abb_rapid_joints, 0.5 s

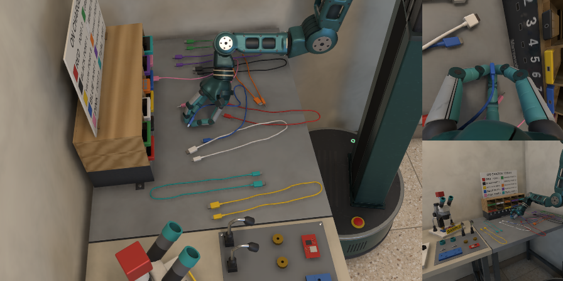R joints -11 5 91 42 -87 22, 495 203 24, 63 44 -64, 76 -52 39, 2, tips 0 -14 150, 8 5 153, -4 2 151. Torso joints 668. Base. Camera 245 1081 1058, 13 -61 -78, -99 -14 -6
MoveAbsJ [-11.2,5.2,90.9,41.8,-87.4,21.8], vmax, fine, tool0;
g_MoveTo 2.0;
Set_thumb [0.0,-13.6,149.6];
Set_index [8.4,4.9,152.8];
Set_middle [-3.9,2.3,151.5];
Set_torso [667.8];
Set_base [0.0,0.0,0.0];

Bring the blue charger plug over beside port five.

MoveAbsJ [-11.2,5.3,90.8,41.6,-87.2,21.9], vmax, fine, tool0;
g_MoveTo 23.1;
Set_thumb [0.0,-27.5,149.1];
Set_index [16.4,9.9,152.8];
Set_middle [-12.4,6.8,152.0];
